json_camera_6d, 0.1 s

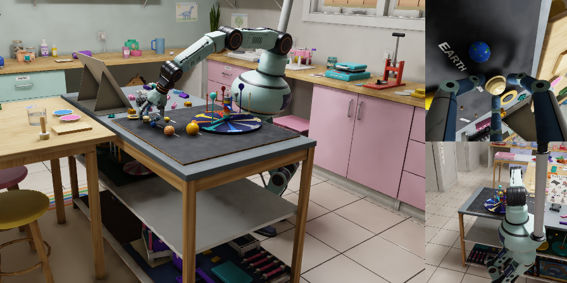R -300 -108 1868, -49 77 41, -84 -54 3, 45, tips 0 -30 146, 27 15 146, -27 15 147. Base. Camera 1331, 2 -94 -34
{"arm": {"position": [-0.300, -0.108, 1.868], "rotation": [-0.242, 0.328, -0.913, -0.839, -0.544, 0.027], "gripper": 0.045, "thumb": [0.000, -0.030, 0.146], "index": [0.027, 0.015, 0.146], "middle": [-0.027, 0.015, 0.147]}, "base": [0.000, 0.000, 0.000]}

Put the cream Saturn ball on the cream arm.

{"arm": {"position": [-0.301, -0.107, 1.869], "rotation": [-0.242, 0.328, -0.913, -0.838, -0.545, 0.027], "gripper": 0.045, "thumb": [0.000, -0.029, 0.146], "index": [0.025, 0.014, 0.146], "middle": [-0.025, 0.014, 0.147]}, "base": [0.000, 0.000, 0.000]}
